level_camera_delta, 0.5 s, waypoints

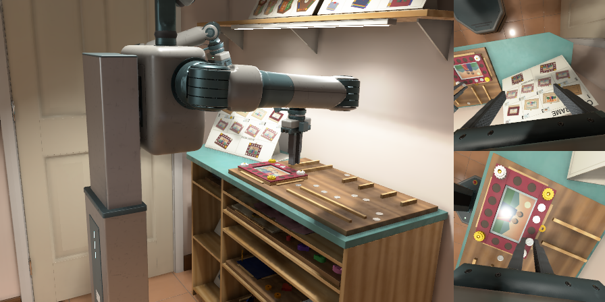R 267 449 1605, 0 100 -1, 71 1 70, 21. L 3 211 1918, 26 95 14, -49 0 87, 128. Base. Camera 524, 0 25 97, 100 -2 0

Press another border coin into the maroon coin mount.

R483519521501500500498 L500500500 B500500500
